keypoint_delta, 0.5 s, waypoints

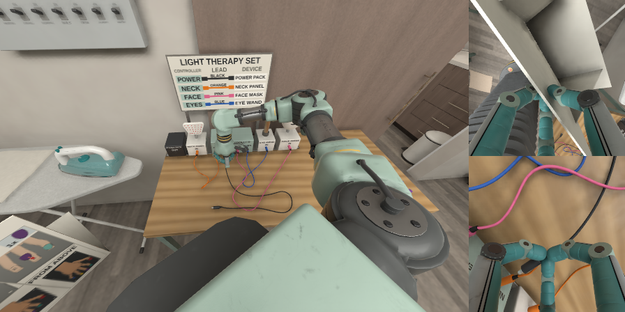R -37 572 466, 1 100 -4, -76 -2 -65, 3, tips 0 -9 131, 8 5 129, -8 6 132. L -531 316 -61, -3 100 3, -82 -4 57, 0, tips 0 9 145, 5 -4 145, -5 -5 145. Base. Head -35 48. Camera 1482, 0 75 67, 100 0 0

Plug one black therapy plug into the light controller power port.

R507530551500500490502500502t500502499i500500500m503497498 L500499500475500517524502483t500476484i473518475m527518475 B500500500
